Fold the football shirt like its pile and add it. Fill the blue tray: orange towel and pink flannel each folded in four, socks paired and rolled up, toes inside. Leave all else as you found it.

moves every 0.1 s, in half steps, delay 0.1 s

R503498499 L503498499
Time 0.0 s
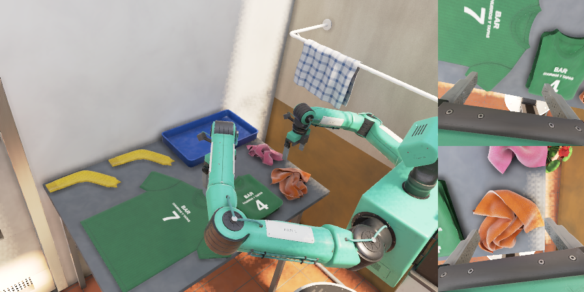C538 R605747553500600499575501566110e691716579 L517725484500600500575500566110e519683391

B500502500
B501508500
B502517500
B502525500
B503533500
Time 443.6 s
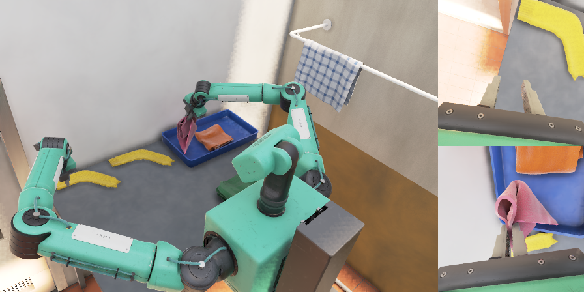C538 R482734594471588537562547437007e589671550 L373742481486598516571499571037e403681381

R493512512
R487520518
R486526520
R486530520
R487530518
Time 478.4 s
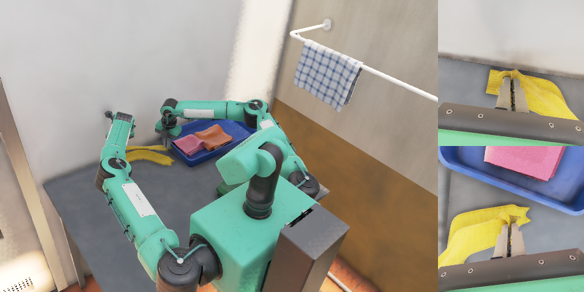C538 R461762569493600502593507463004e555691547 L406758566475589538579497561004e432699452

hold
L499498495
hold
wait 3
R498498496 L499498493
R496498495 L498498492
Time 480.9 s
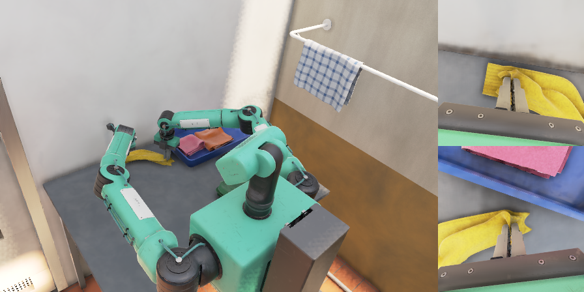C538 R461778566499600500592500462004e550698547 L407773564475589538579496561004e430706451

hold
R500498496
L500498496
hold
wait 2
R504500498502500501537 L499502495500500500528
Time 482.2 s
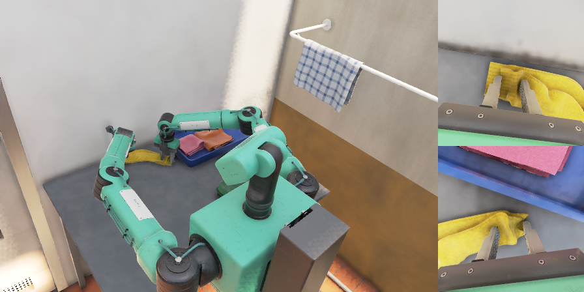C538 R461779566500600500593500462041e550700547 L406775563475589538579496561032e430707450

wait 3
L505480491
L509462484
L512446479501498498500
L515438474504498498500
L513438466506498497500
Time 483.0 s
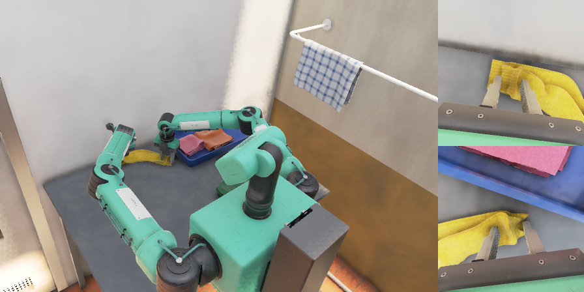C538 R461779566500600500593500462041e550700547 L408767560476589539579495561032e424699445

L509444459510496494500
L506448453511494493500
L503452446511494493500
L499454442513494494500
L497458436513494494500
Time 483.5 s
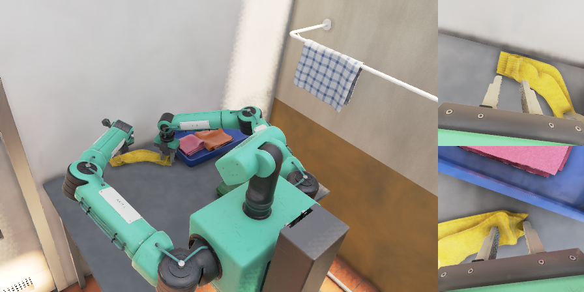C538 R461779566500600500593500462041e550700547 L410754550477586545576486564032e413689433

L494464437510496494500e465472436
L494472441507496495500
L495480451506496497500
L496488463505498496500
L497494480
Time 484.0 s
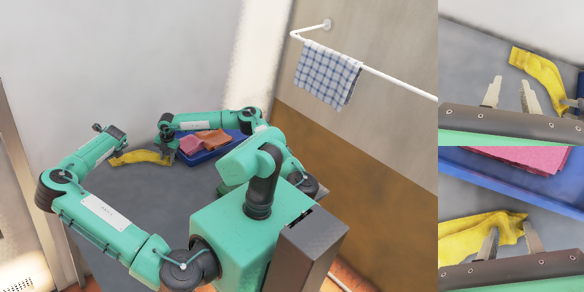C538 R461779565500600500593500462041e550700547 L408745534479582553572477565032e404681415

L499496493
hold
hold
hold
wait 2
L503500499
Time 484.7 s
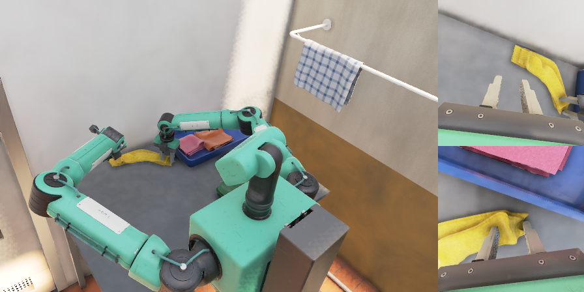C538 R461779565500600500593500462041e550700547 L408745532480582553572475565032e402681412

L502500501
hold
L503498499502500501500
hold
hold
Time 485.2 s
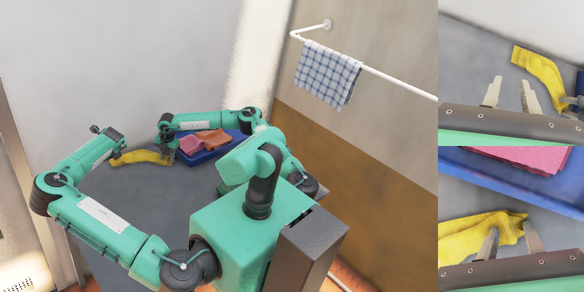C538 R461779566500600500593500462041e550700547 L408745532480582554572475565032e402681412

R497488501
R492478502
R486482504
R481494505
R486510504
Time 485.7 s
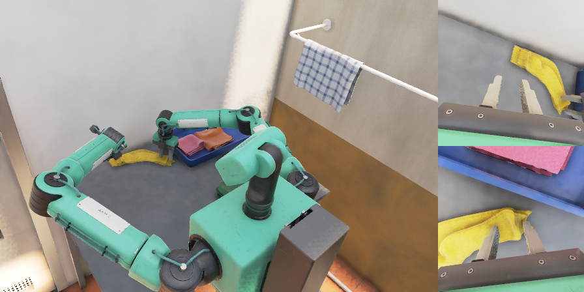C538 R459776567500600500593500462041e548699546 L408745532480582554572475565032e402681412

R497518501
R503514499
hold
hold
hold
R501500498
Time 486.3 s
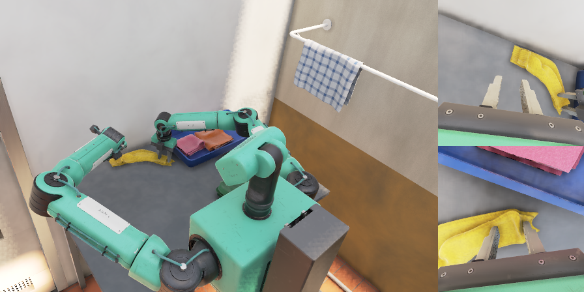C538 R458779567500600500593500462041e546701545 L408745532480582554572475565032e402681412

R501502498
R501504498
R501506498
R502506497
L501498498
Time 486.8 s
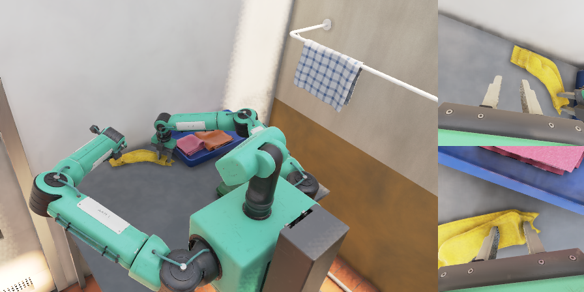C538 R457780567500600500593500462041e546702545 L408745532480582554572475565032e402681412

hold
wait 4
R501504498500500500490
R501504498500500500490
R504504498498500499490
R504504498
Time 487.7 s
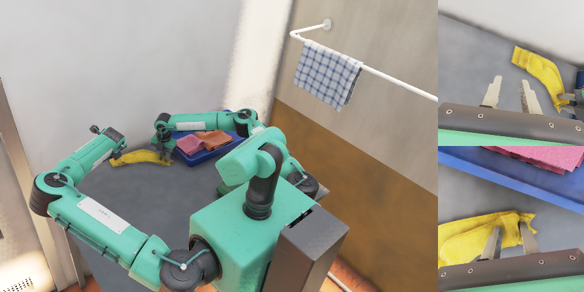C538 R457780567499600500593501462031e546702545 L408745532480582554572475565032e402681412

hold
hold
R504506498
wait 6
R503506499501500498490
R503506499501500498490
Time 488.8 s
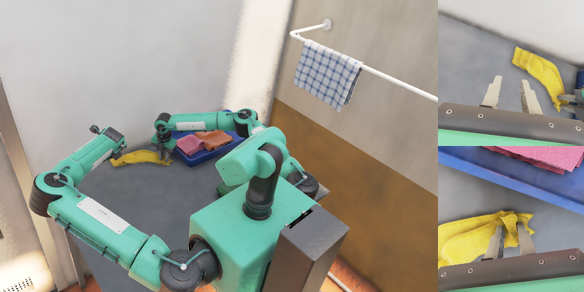C538 R457781567499600500593501462019e546702545 L408745532480582554572475565032e402681412

R504504498500500500493
R504504498500500500493
R504506498498500499493
hold
hold
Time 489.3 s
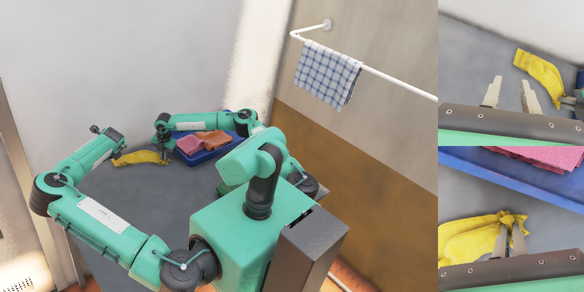C538 R457780567499600500593500462007e546702545 L408745532480582554572475565032e402681412

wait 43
R503504499
hold
hold
R504506498
hold
hold
hold
L507494495499498493500
L515490490501496482500
L521488487501492473500
L527486485502490469500
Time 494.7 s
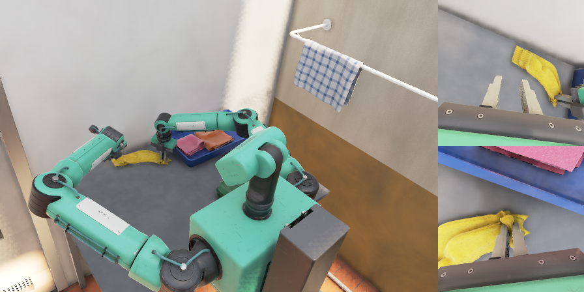C538 R457780567499600500593500462007e546702545 L410744531486583554568469567032e401682410

L530484485503490467500
L528482484504490465500
L527482485502490464500
L530484485502490464500
L530484485504490465500
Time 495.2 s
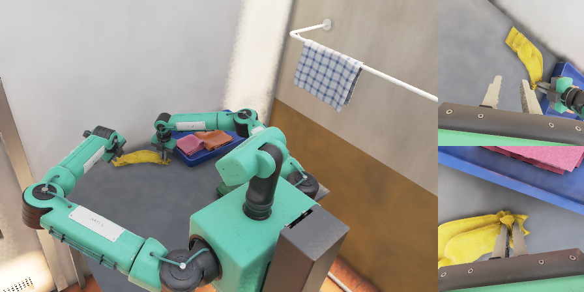C538 R457780567499600500593500462007e546702545 L417740527506584555549450571032e398685405

L528482484504490465500
L528484484502490464500
L530484485502490464500
L530484485504492465500
L530482485504490465500e491522479
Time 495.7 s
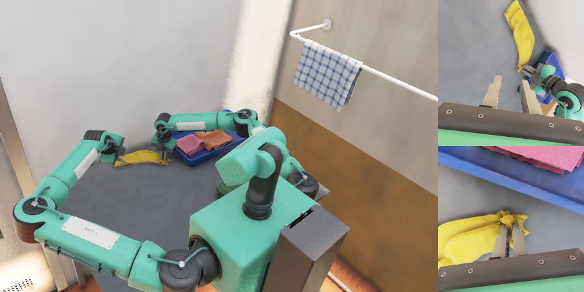C538 R457780567499600500593500462007e546702545 L425735522529575559520435573032e394693397

L528484484501490466500e492520477
L530484485502490464500e492528482
L529484486504490465500e492530477
L530484485504490465500
L530484485503492467500
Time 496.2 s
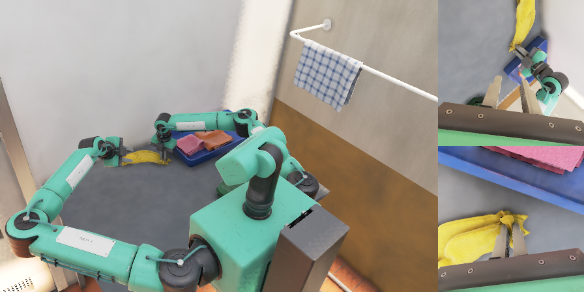C538 R457781567499600500593500462007e546702545 L432731519545563564494431572032e392697391

L530484485504492465500
L530484485502490464500
L530484485502490464500
L530482485504490465500
L530482485504490465500
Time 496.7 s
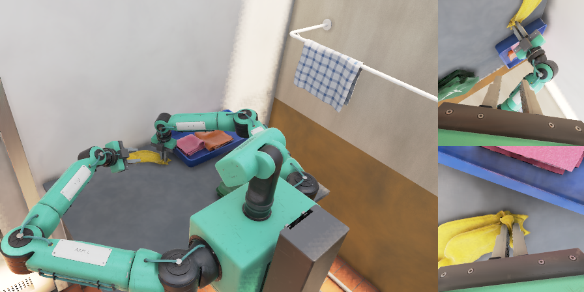C538 R457780567500600500593500462007e546702545 L440727514558542570462438569032e391707383

L528484484503490467500
L530484485503490467500
L530484485502490464500
L530484485502490464500
L530484485504490465500
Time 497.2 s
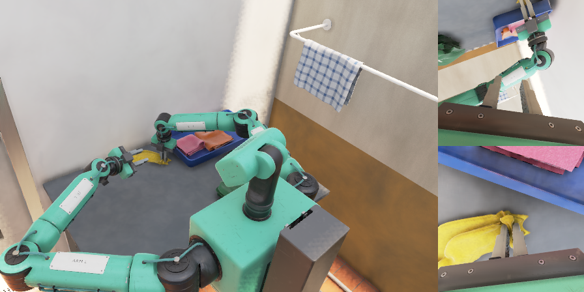C538 R457780567500600500593500462007e546702545 L447723510561523576439452563032e390714378

L530484485504490465500
L531484486504490465500
L531482486504492465500
L530482485504492465500
L530484485503490467500
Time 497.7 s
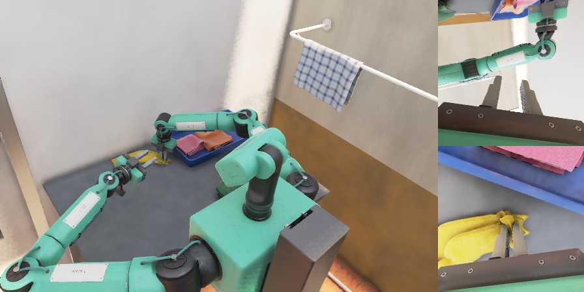C538 R457780567500600500593500462007e546702545 L455718506557499582420476555032e392728373

L527486485502490469500
L523486488501492473500
L519490490502494480500
L516492493502496485500
hold
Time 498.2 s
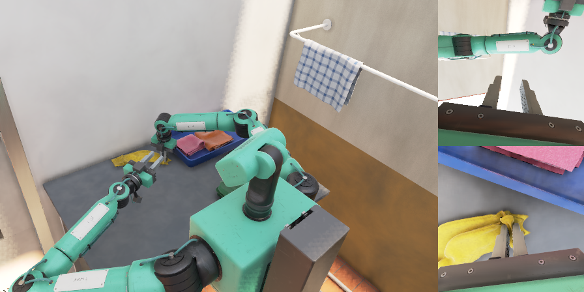C538 R457780567500600500593500462007e546702545 L461715502549485586413495549032e394736372

hold
hold
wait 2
L504498500
L503498502
hold
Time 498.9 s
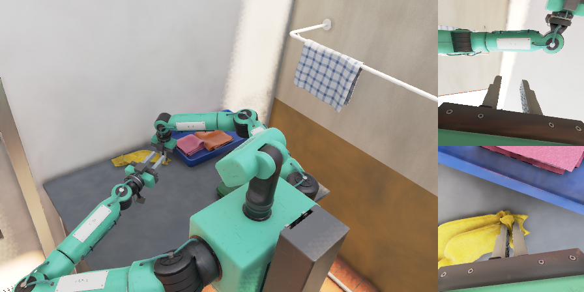C538 R457780567500600500593500462007e546702545 L462715502548483586412498548032e395738372

hold
hold
R502494497 L503500499490504481500
R503480495 L503500499478508458500
R503464495 L503498499465512436500
R504450493 L504498498458514421500
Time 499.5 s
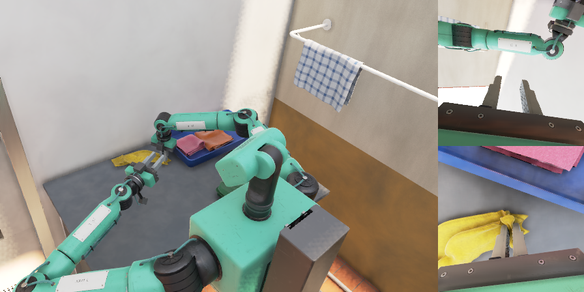C538 R457778567500600500593500462007e547700545 L461715503548483586417523551032e395738372

R502446492 L504498498455514417500
R500448491 L503500499454516416500
R501448489 L501500498455516414500
R501448489 L501500498455516414500
R502448488 L503498499454516416500
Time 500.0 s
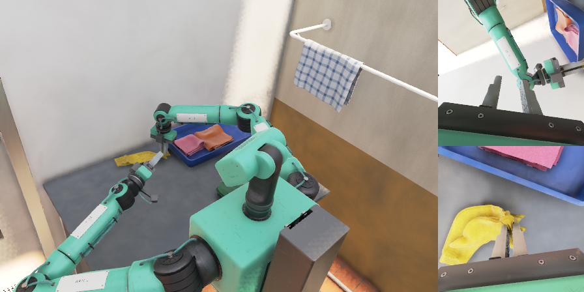C538 R457765565500600500593500462007e548694545 L461715502547483586465586537032e395739372

R502448485 L503498499454516416500
R500450484e494474494 L503500499454516416500
R500450484e492470493 L503500499454516416500
R502450480e494474494 L503498499455516414500
R502452480 L504498498455516414500
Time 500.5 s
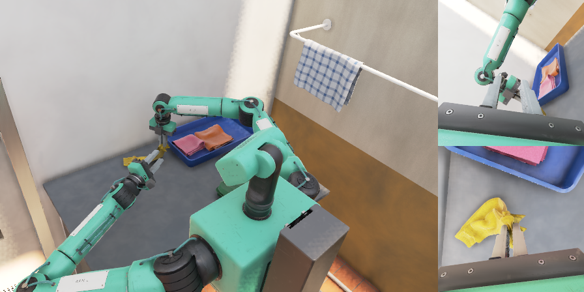C538 R457752561500600500593500462007e549686544 L462715502548483586544589493032e395739372

R504452481 L503498499454516416500
R503452479 L503500499454516416500
R504454477498502499500 L503500499454516416500
R505454475497504501500 L504498498454516416500
R508454474497504501500 L504498498454514416500
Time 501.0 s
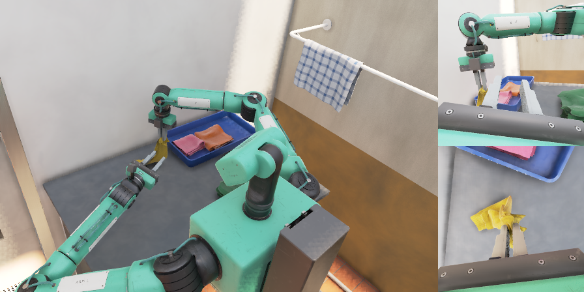C538 R457738555500600499592500461007e551679543 L462715502548483586588509453032e396739372

R509452473496504502500 L504498498454516416500
R509452468496504502500 L504498500455516414500e503512502
R512456467497504501500 L503496499455514417500e518542505
R513458466497504501500 L505500499454516416500
R514462464496504502500 L505498499454516416500e516536504
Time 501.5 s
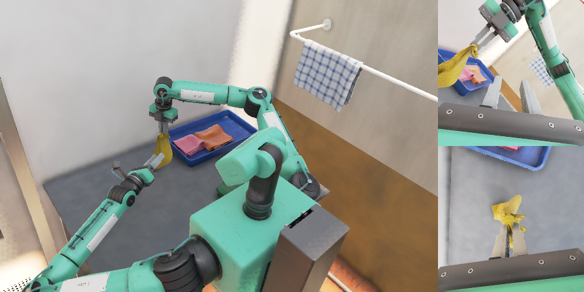C538 R459727548499600497591500458007e553674543 L461715502547483586558433455032e398745372

R514464464496504502500 L507496499454516416500e523548508
R516468463496504500500 L507496499454516416500
R517472462 L504498498455514414500e519534506
R517474462497502501500 L503498499455514414500
R518478460 L504498498454516416500
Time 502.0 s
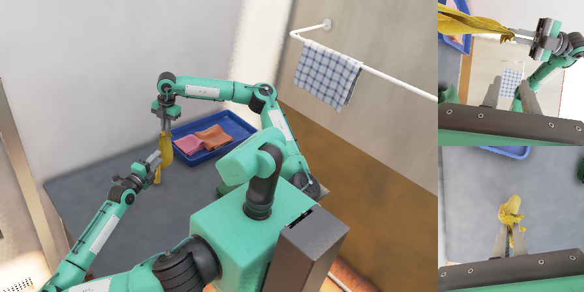C538 R463717538497600494589500455007e558669542 L461715502547483586474404495032e404757373

R521480459497502501500 L504496500452516415500
R525482457497504501500e517486498 L503498499453516413500
R526482455e517484498 L503498499454514416500
R522486457497502501500e514490499 L504498498457514425500
R519488463 L504498498464512434500
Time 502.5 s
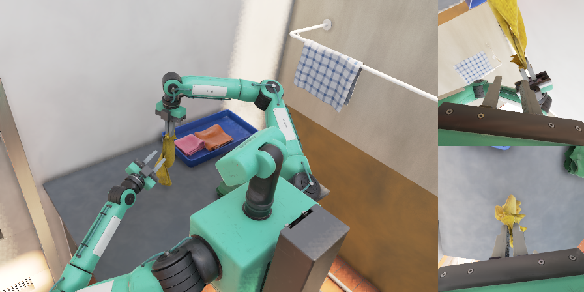C538 R469712526496600492588500453007e564665542 L461715502548483586417458538032e407761374

R517494470 L503500499472508447500
R515496478 L503496499480506463500
R509496489499500502500 L503498499489504480500
L503498499
hold
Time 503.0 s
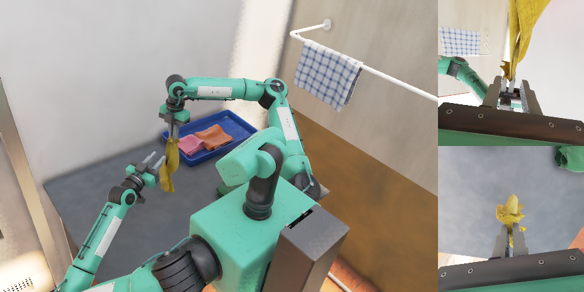C538 R472711520495600491588500452007e566664542 L462715502548483586412498548032e409764375

hold
hold
hold
hold
hold
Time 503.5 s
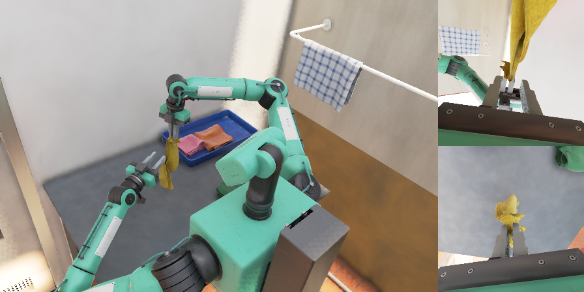C538 R472711520495599491588500452007e566664542 L462715502548483586412498548032e409764375

R503500499
hold
R503498499
hold
hold
